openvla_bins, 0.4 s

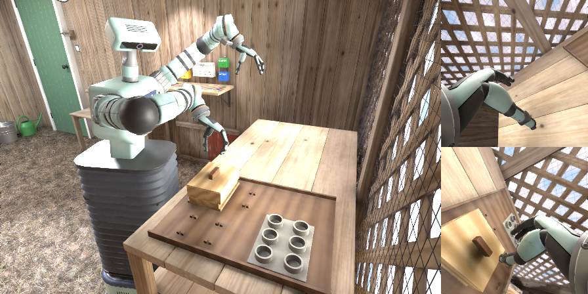R -21 9 848, -8 99 9, 92 11 -37, 46, tips 13 10 105, 18 69 106, 3 69 106. L 119 -311 1043, 3 90 43, -99 -3 13, 81, tips 13 10 103, 18 -89 104, 3 -90 105. Base. Camera 550, -2 -91 -42

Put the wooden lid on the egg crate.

128 125 127 128 128 128 148 128 128 128 128 128 128 128 128 128 128 128 128 128 128 128 255 128 128 128 128 128 128 128 128 128 128 128 128
